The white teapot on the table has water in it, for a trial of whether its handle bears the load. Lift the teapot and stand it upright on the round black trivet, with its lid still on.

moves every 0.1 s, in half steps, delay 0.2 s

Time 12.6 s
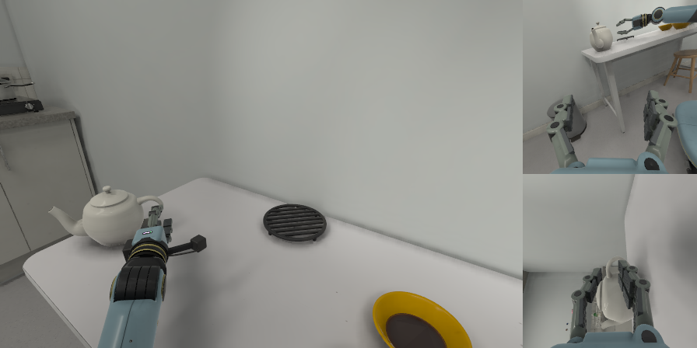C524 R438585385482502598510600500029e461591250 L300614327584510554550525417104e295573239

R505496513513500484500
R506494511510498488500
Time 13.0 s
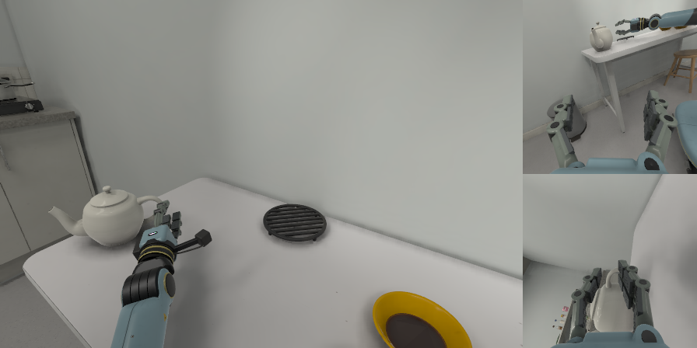C524 R441584390483491598525596513029e464591254 L300614327584510554550525417104e295573239

R495502508506488481500
R493504509505484479500e528498518 Le501500502
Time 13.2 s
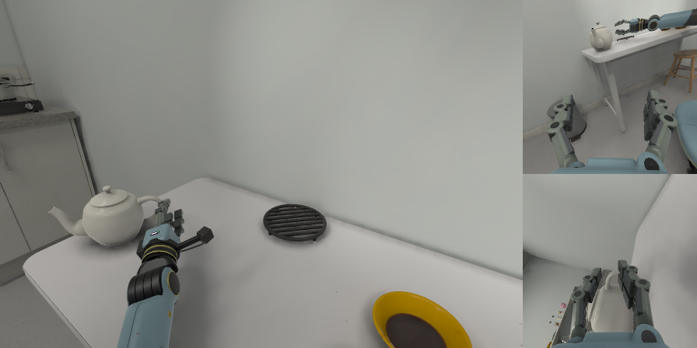C524 R441584391482489598529594516029e465591255 L300614327584510554550525417104e295573239

R493504509504482477500
R491516510500480472500
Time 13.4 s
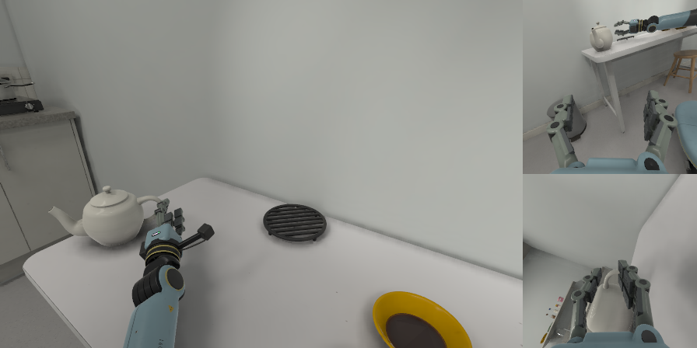C524 R440584392477488597535592519029e466589257 L300614327584510554550525417104e295572240

R487508511498476471500 L498494501
R488520507493476469500
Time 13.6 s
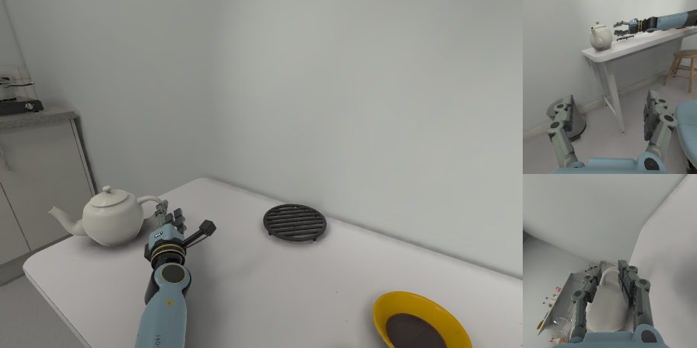C524 R440585393470489595541588523029e469590259 L300614327584510554550525417104e295573239

R487520505491478469500
R487520505489480470500
